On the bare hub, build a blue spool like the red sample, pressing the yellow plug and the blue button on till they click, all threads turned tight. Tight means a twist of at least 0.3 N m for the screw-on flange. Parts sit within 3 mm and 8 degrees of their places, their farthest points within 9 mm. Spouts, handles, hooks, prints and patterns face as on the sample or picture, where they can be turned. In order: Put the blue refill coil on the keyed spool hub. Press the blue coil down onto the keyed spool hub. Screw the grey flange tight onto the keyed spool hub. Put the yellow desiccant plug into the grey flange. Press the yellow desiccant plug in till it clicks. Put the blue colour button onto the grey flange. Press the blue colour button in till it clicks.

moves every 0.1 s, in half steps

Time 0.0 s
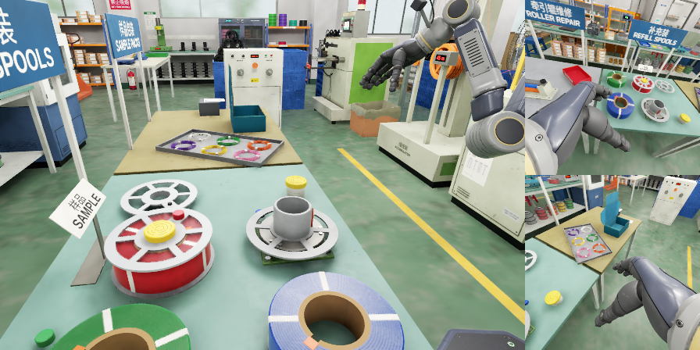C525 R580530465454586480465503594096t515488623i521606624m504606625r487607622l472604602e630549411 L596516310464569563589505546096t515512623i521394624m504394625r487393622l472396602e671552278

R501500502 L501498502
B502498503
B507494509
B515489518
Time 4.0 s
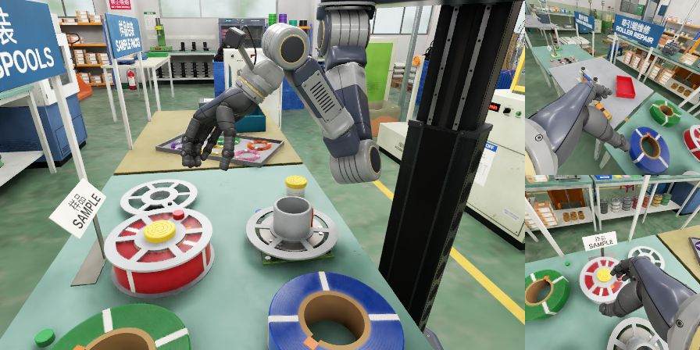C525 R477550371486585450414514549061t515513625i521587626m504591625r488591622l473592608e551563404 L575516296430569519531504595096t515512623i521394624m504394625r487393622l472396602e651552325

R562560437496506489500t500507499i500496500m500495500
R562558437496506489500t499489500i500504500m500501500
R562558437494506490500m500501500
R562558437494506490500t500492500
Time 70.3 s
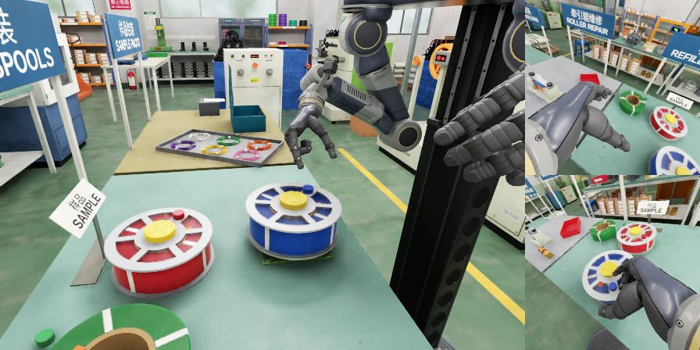C525 R530560410538567436411509456056t515499625i515596626m506544574r490540566l478539559e600565463 L544516314440569540559504580096t515512623i521394624m504394625r487393622l472396602e625552317

R490450557479488503500i501514497
R491450555479488503500
R493460546483490502500
R496472534487492501500
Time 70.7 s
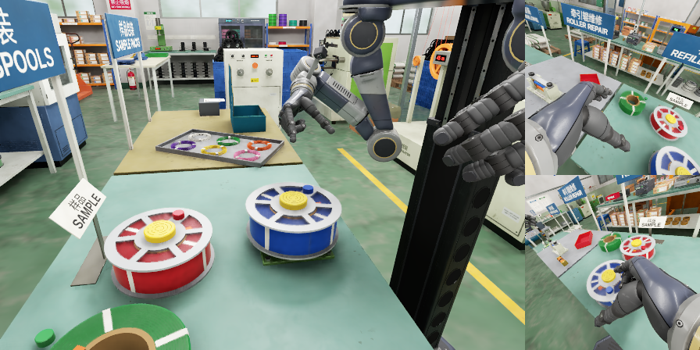C525 R528550421542558430414500449070t515488623i515601625m506544574r490540566l478539559e588570458 L543516314440569540559504580096t515512623i521394624m504394625r487393622l472396602e625552317

R498486518
hold
hold
hold
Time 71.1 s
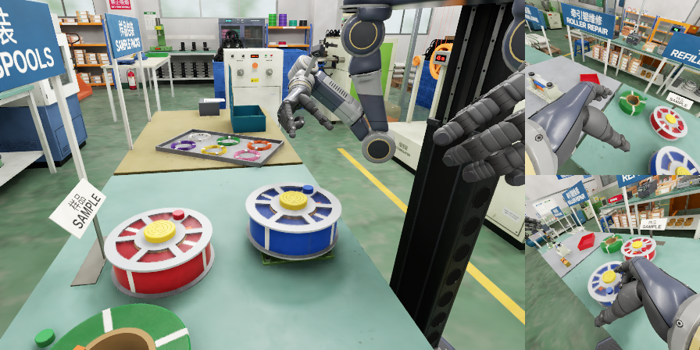C525 R528549422543557430415500448070t515488623i515601625m506544574r490540566l478539559e584571458 L544516314440569540559504580096t515512623i521394624m504394625r487393622l472396602e625552317

hold
R501500502
hold
hold
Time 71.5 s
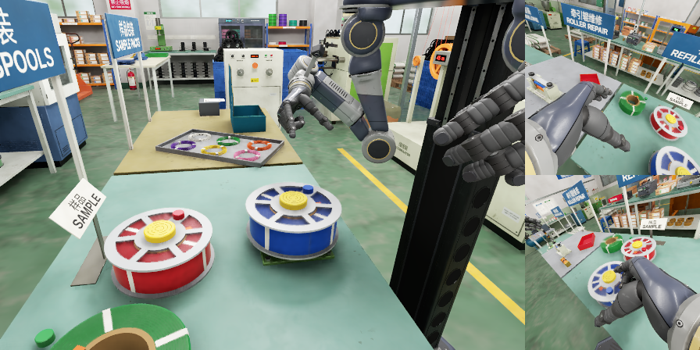C525 R528549422543557430415500448070t515488623i515601625m506544574r490540566l478539559e584571458 L543516314440569540559504580096t515512623i521394624m504394625r487393622l472396602e625552317

hold
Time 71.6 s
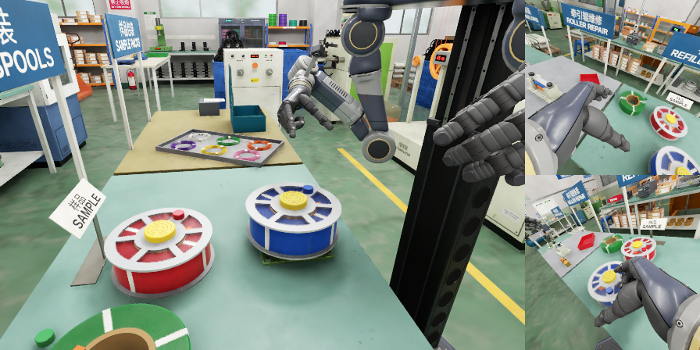C525 R528549422543557430415500448070t515488623i515601625m506544574r490540566l478539559e584571458 L544516314440569540559504580096t515512623i521394624m504394625r487393622l472396602e625552317

hold
hold
hold
hold
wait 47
done
